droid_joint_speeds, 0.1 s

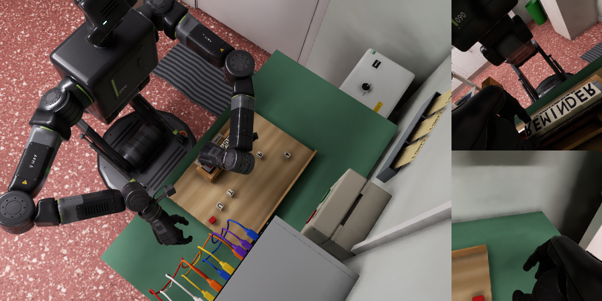R joints 112 65 -121 121 -139 54 -56, 518 -262 940, 31 42 -85, 80 -60 0, 19, tips 15 23 124, 15 71 126, 6 43 74, -10 40 66, -22 39 60. L joints 90 2 -93 59 121 -106 -119, 429 -11 899, -3 1 -100, 100 0 -3, 11, tips 15 -29 124, 15 -64 126, 7 -45 63, -10 -43 56, -22 -42 51. Torso joints 263. Base. Camera 724 -405 2246, -19 31 -93, 80 60 3

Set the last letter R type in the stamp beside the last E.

[-0.16, -0.32, 0.09, 0.04, -0.10, 0.55, 0.63, 0.80, 0.000, 0.000, 0.000, 0.000, 0.000, 0.000, 0.000, 0.000, 0.000, 0.000, 0.000, 0.000, 0.000, 0.000, 0.000, 0.00, 0.00, 0.00, 0.00, 0.00, 0.00, 0.00, 0.87, -0.001, 0.024, 0.002, 0.000, 0.000, 0.000, 0.000, 0.000, 0.000, 0.000, 0.000, 0.000, 0.000, 0.000, 0.000, 0.000, 0.000, 0.000, 0.00]
